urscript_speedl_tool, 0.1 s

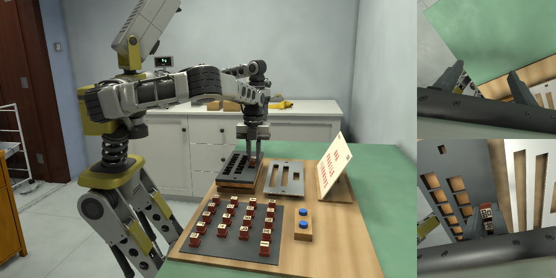R 140 372 1034, 0 100 0, 96 0 -26, 18. L 198 295 1337, 0 100 0, 56 0 -83, 80. Base. Camera 448, -1 28 96, 100 5 0

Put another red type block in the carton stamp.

speedl(in_tool([0.000, 0.000, 0.000, 0.00, 0.00, 0.00]), a=5) # right
rq_move(185) # right
speedl(in_tool([0.000, 0.000, 0.000, 0.00, 0.00, 0.00]), a=5) # left
rq_move(70) # left
set_base([0.000, 0.000, 0.00])
